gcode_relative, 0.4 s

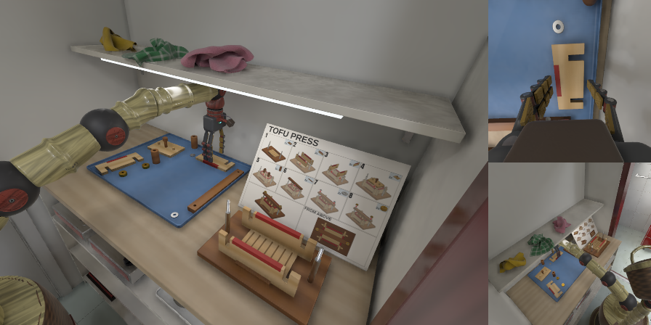R 850 104 51, 0 0 -100, 98 18 0, 78. Base. Camera 278 -572 554, 64 56 -52, 69 -72 6

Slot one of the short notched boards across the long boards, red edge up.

G91 G1 X-0.6 Y-1.1 Z-23.5
